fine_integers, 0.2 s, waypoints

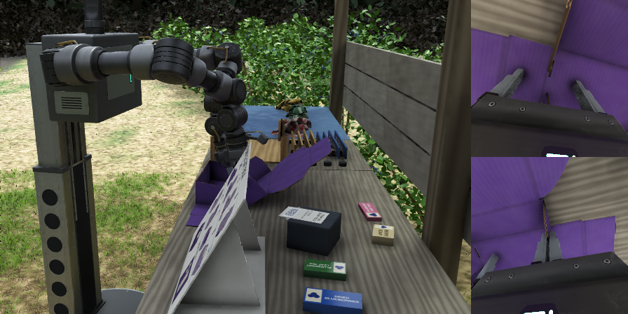R 591 -154 80, 19 2 -98, 11 -99 0, 3. L 516 80 17, 33 4 -94, 12 -99 0, 99. Base. Camera 863 -1569 562, -20 94 -27, 98 21 1
59149,-15353,7994,-31178,-1692,-2955,276,51624,7985,1718,-30734,-1793,-5259,9944,0,0,0

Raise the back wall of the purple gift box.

59062,-15210,7222,-31178,-1874,-2552,299,51901,8302,109,-30629,-2190,-5296,9956,9,0,-1
